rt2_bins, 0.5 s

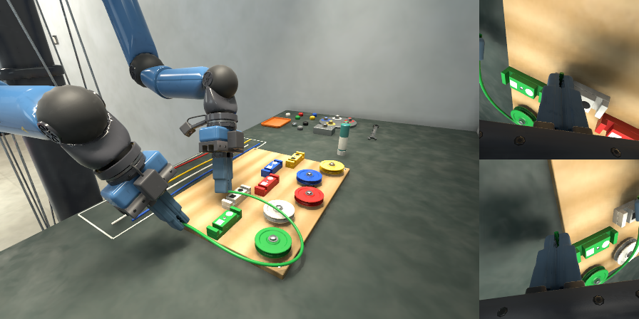R 611 -38 48, 24 39 -89, -6 92 39, 4. L 604 88 49, 28 -36 -89, -5 92 -39, 4. Camera 920 -237 319, -58 70 -42, 78 62 -4

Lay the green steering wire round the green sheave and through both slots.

0 122 127 128 127 130 128 254 121 128 128 128 128 128 255
